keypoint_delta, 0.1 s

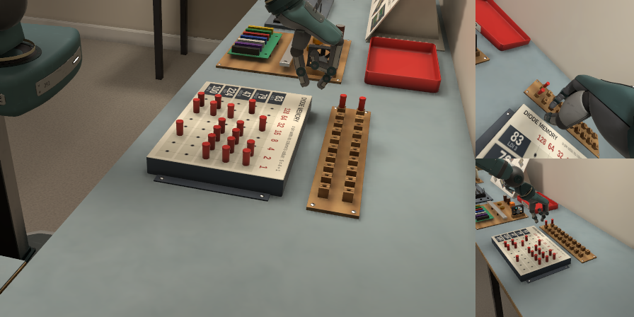R 146 367 895, -1 100 0, 98 1 -22, 4, tips 15 33 124, 16 61 125, 7 44 69. Camera 447, 2 51 86, 100 -4 0

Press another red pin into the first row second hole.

R543505516497500500507500500t500500500i499501500m500500505
